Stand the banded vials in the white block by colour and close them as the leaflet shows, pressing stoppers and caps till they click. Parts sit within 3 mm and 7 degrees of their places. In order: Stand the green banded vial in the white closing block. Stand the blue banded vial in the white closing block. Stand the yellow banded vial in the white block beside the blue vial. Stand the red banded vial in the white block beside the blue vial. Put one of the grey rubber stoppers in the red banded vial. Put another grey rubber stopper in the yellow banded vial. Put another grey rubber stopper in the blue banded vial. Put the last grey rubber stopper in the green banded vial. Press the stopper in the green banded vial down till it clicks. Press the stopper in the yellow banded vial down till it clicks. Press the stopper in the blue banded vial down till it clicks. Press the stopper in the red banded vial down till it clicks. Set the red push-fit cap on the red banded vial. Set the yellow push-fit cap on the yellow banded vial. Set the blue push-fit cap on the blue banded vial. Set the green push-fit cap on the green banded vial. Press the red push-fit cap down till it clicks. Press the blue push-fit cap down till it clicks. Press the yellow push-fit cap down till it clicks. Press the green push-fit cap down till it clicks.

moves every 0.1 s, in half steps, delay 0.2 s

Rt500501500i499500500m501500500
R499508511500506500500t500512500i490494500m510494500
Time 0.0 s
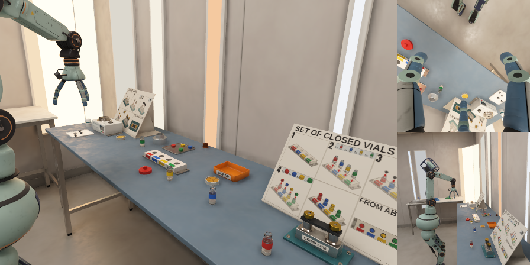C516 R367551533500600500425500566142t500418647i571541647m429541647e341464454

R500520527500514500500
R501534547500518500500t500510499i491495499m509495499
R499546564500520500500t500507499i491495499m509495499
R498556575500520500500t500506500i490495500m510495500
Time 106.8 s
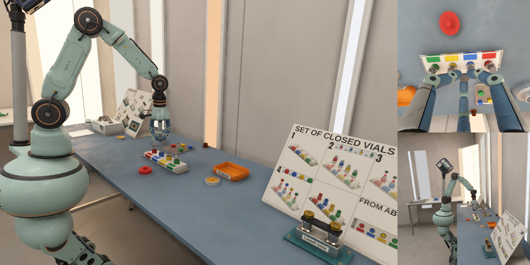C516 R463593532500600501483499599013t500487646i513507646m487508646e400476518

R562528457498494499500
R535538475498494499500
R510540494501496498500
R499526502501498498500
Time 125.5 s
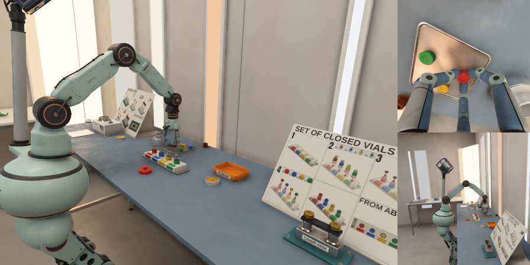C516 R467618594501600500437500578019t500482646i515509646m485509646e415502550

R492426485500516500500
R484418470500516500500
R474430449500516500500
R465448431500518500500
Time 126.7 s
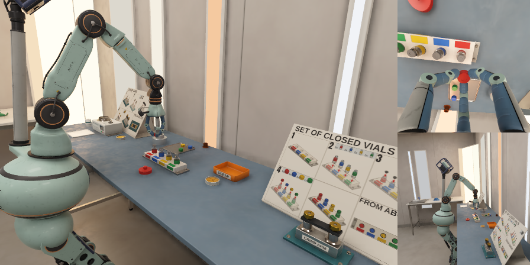C516 R448595556500600501469500595019t500482646i515509646m485509646e392474525

R500526500499508502500
R502512501
R500504500
hold
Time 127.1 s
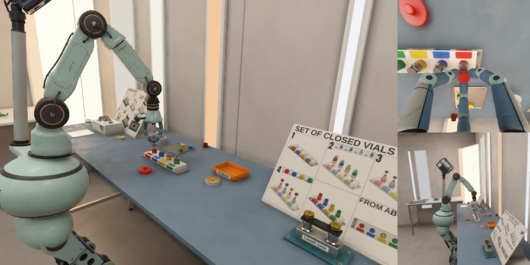C516 R447601554500600500476500597019t500482646i516509646m485509646e395475526

hold
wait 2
R502506501
R504512502
R504514502
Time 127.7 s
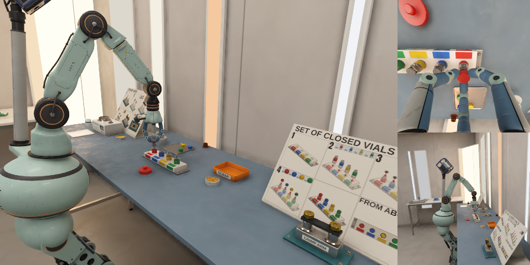C516 R447601554500600500476500597019t500482646i516509646m485509646e395475526

R502514501
R500512500
R498508499
R500508500
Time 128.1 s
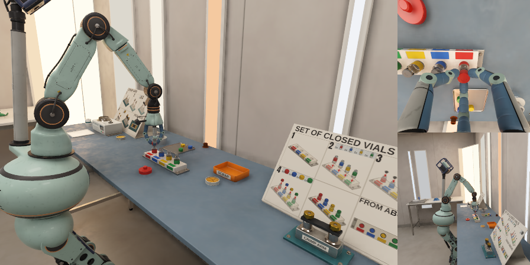C516 R448605554500600500476500597019t500482646i516509646m485509646e397477528

R500508500
hold
R500502500
hold
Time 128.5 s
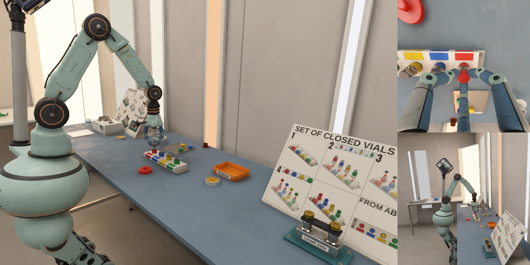C516 R448606554500600500476500597019t500482646i516509646m485509646e398477528

hold
Rt500507498i491494496m508495496
Rt500502499i497498499m503498499
Rt500499500i501501500m499501500
Rt500497500i503502500m497502500
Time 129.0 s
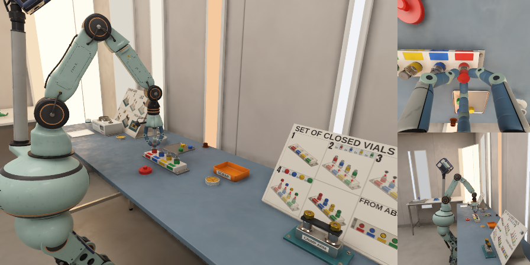C516 R448606554500600500476500597020t500481646i516509646m485509646e398478528

Rt500495500i504502500m496503500
hold
Ri503502500m497502500
Rm498501500
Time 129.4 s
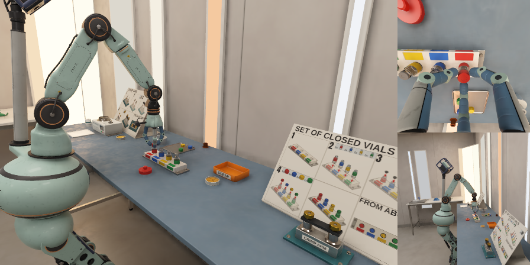C516 R448606554500600500476500597029t500477646i520511647m481511646e398478528

Rt500499500m498501500
hold
R500498500m499500500
R500492500
R500482500500504500500
R504464506500514500500
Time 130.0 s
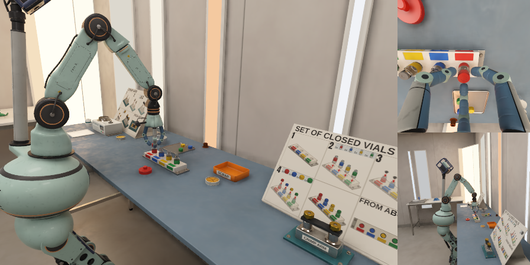C516 R448606554500600500476500597033t500475646i521512647m479513646e398477528

R511454514500522500500
R530464538500526500500
R551482563500528500500
R562496578500528500500
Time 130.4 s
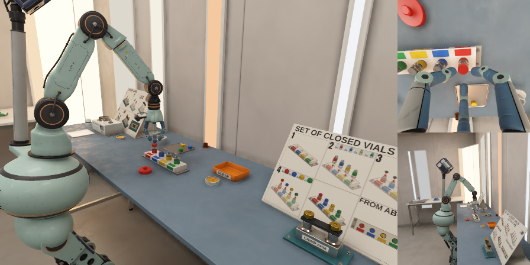C516 R450598557500600500488500599034t500475646i521512647m479512646e395476527

R565502581500528500500
R560506577500528500500
R560506577500528500500
R562508578501528498500
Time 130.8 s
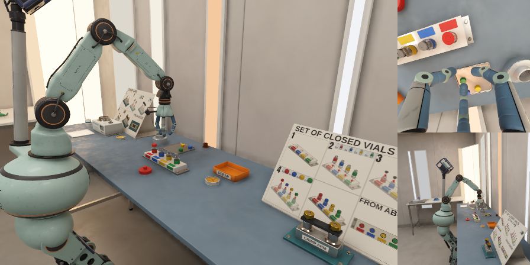C516 R463597573500600500510501600034t500475646i521512647m479512646e405485537

R561514575501528498500
R554528567503528499500
R542542554503528499500
R524546532501528498500
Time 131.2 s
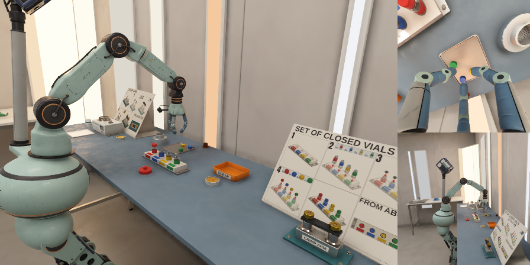C516 R476599590499600499531501595034t500475646i521512647m479512646e415499546

R510540512501526498500
R502526501501516498500
R501512498
R500504500
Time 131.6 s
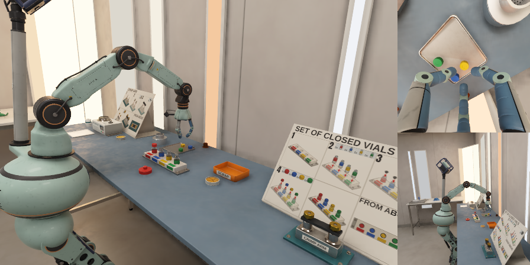C516 R480608596500600500549501587034t500475646i521512647m479512646e419506550

hold
hold
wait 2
R500514500
R499528502
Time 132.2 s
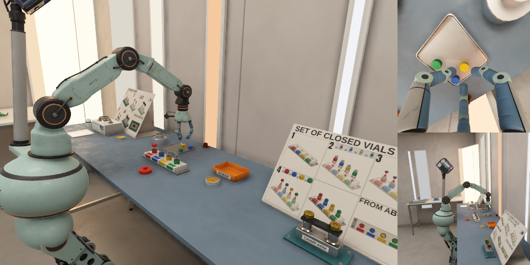C516 R480609596500600500549500587034t500475646i521512647m479512646e419506550

R499534502
R500532500
R500532500
R500530500
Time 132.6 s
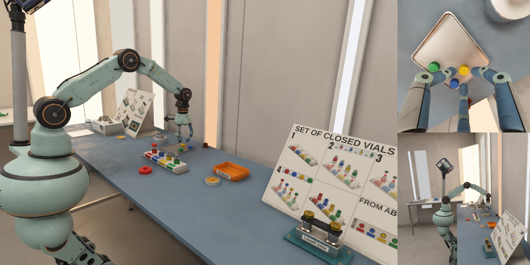C516 R480615596500600500549500587034t500475646i521512647m479512646e421510551

R500518500
R498508499
R500502500
hold
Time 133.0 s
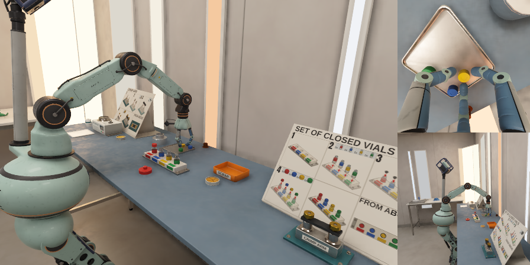C516 R480620596500600500549500587034t500475646i521512647m479512646e422512552

hold
hold
Rt500505500i496498500m504498500
hold
Rt500505500i496498500m504498500
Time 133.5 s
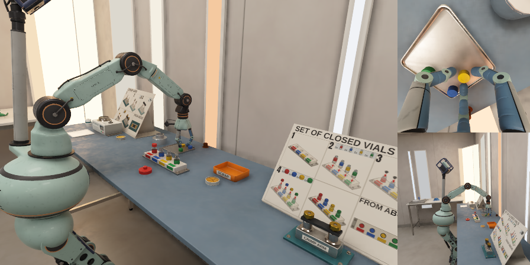C516 R480620596500600500549500587034t500475646i521512647m479512646e422512552

Rt500505500i496497500m504497500
Rt500505500i496497500m504497500
Rt500502500i495497500m504497500
Rt500503499i495498498m504498498
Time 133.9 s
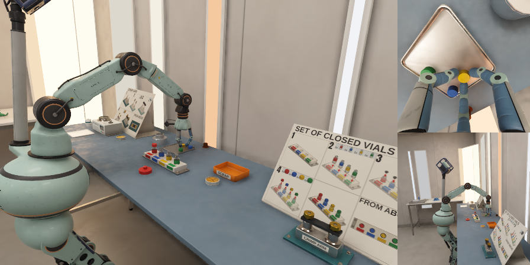C516 R480620596500600500549500587022t500482647i517510647m483510647e422512552

Rt500506497i491495495m509495495
Rt500510495i487493493m513493493
Ri488493493
R500496500m512494494
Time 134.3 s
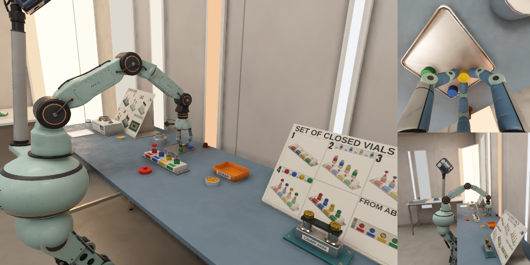C516 R480620596500600500549500587019t500483647i516509647m484509646e422512552

R500488500
R500472500500496500500
R498454499500486500500
R498434490500480500500
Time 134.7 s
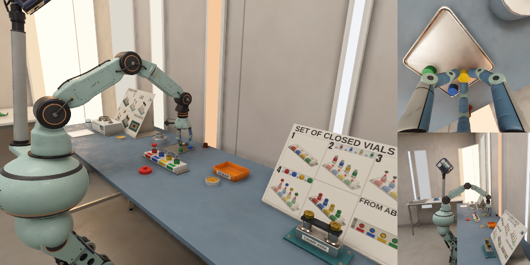C516 R480617596500600500548500588019t500483646i516509646m484509646e421510551

R496422476500478500500
R491424455500478500500
R486440433499480502500
R485460419499480502500
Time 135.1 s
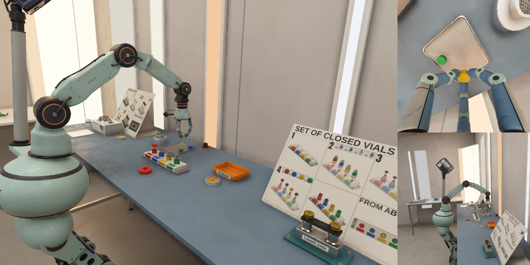C516 R479601591501600500534500594019t500483646i516509646m485509646e416500546

R483478409500478500500
R482488406500478500500
R480490405499478502500
R480490405499478502500
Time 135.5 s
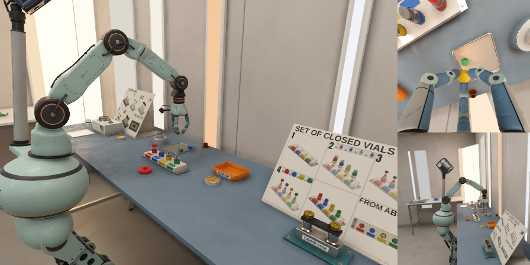C516 R476595571500600501518499598019t500483646i516509646m485509646e411488535

R483492404498478499500
R482492406498480499500
R482494406499480502500
R482500411499478502500
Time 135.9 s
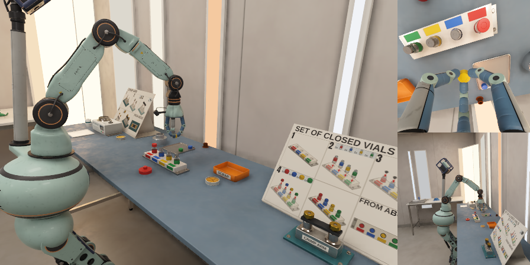C516 R472594550501600501501499600019t500483646i516509646m485509646e405481525

R484512416498478499500i488494494m511493494
R486524437498478499500
R494536472497478501500
R499534493497484501500
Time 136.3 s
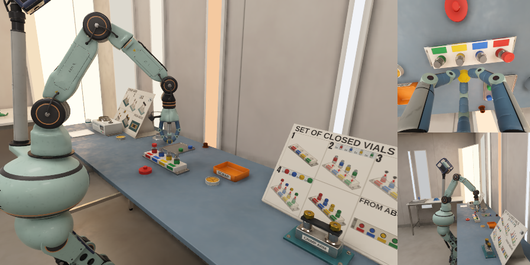C516 R468596533500600501485499599019t500483646i515509646m484509646e403478519

R502518501500492500500
R502506501500498500500
hold
R499500502
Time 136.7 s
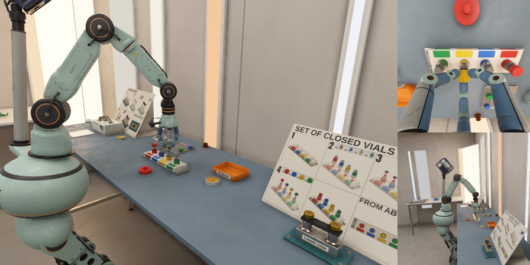C516 R468601532500600500477500597019t500483646i515509646m484509646e406479520

hold
hold
hold
R500508500
R500514500
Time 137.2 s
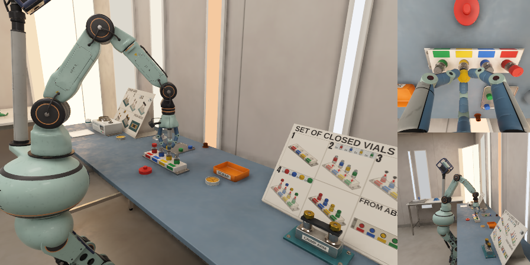C516 R468601532500600500477500597019t500483646i515509646m484509646e406480520

R500514500
R500512500
R500510500
R500510500
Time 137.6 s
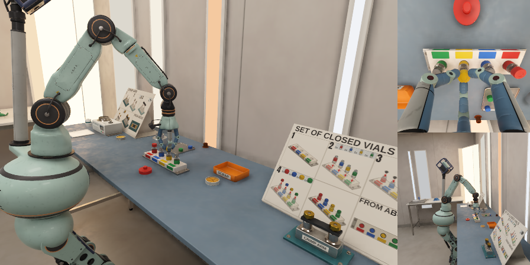C516 R468603532500600500477500597019t500483646i515509646m484509646e408481520

R500508500
R500508500
hold
hold
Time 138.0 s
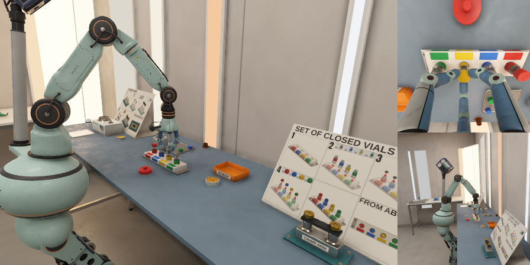C516 R468605532500600500477500597019t500483646i515509646m484509646e409481520

hold
Rt500504498i494497497m506497497
R500502500t500499500i499500500m501500500
Rt500498500i502501500m498501500
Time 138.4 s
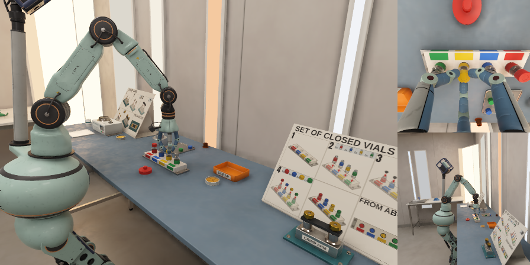C516 R468606532500600500477500597019t500483646i515509646m484509646e409481520

Rt500496500i503502500m496502500
Rt500494500i505503500m495503500
Rt500494500i505503500m495503500
Ri503502500m497502500
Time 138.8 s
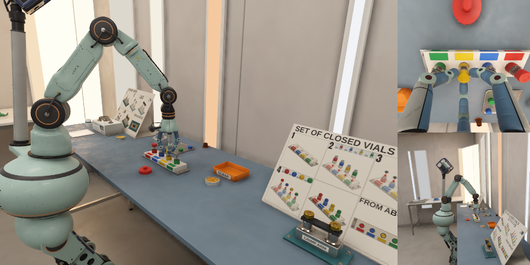C516 R468606532500600500477500597028t500478646i519511647m481511646e409482520

Rt500499500m499501500
hold
R500498500
R500494500
R500486500
R501474503500508500500
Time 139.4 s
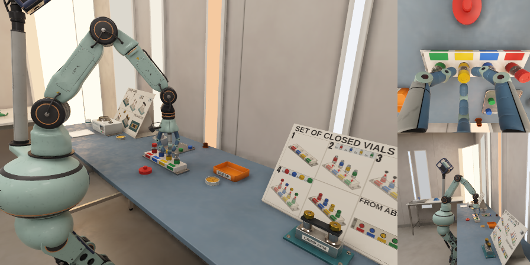C516 R468606532500600500477500597034t500475646i522513647m478513647e409482520

R503456508500522500500
R513456529500530500500
R526472560500534500500
R532490583500534500500
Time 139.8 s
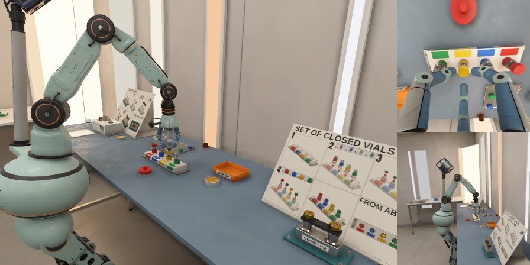C516 R469598534500600500488500599034t500475646i522513647m478513647e405479520

R535500591500534500500
R534504588500534500500
R536506589502534501500
R535506587503534499500
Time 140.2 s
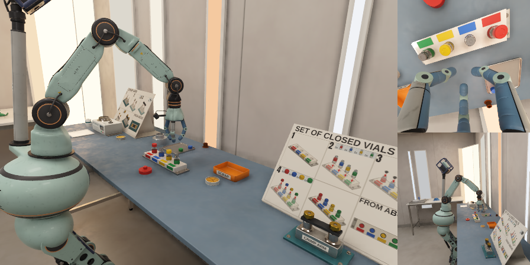C516 R476596552500600499514501599034t500475646i522513647m478513647e410485528

R535506587501534498500
R535506587500534500500
R536510589500534500500
R533520581501534498500
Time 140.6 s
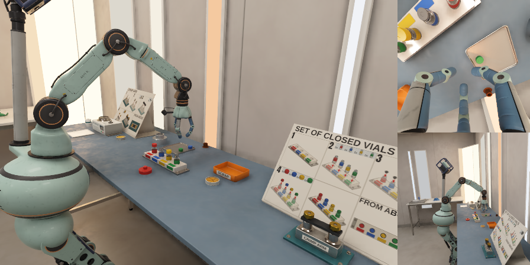C516 R483597571500600499539501592034t500475646i522513647m478513647e417495537

R530534571503534499500
R520542550503534499500
R508546524501534498500
R502534505501526498500
